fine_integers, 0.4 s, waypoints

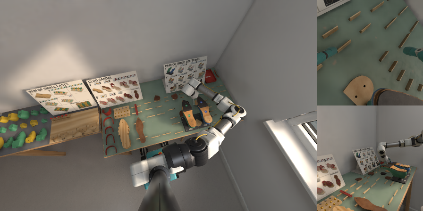R 449 -562 846, -3 -61 -79, -96 -21 19, 147, tips 0 -80 200, 69 40 200, -69 40 200. Base. Camera 53 -28 1879, 39 -11 -91, -29 -96 0
44856,-56177,84605,20404,-15418,4917,14726,0,-8020,19972,6921,3995,19974,-6911,4026,19967,0,0,0

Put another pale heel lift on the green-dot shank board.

48765,-57487,84761,20422,-15407,4980,14772,0,-8040,19968,6947,4014,19968,-6944,4014,19964,12,7,1
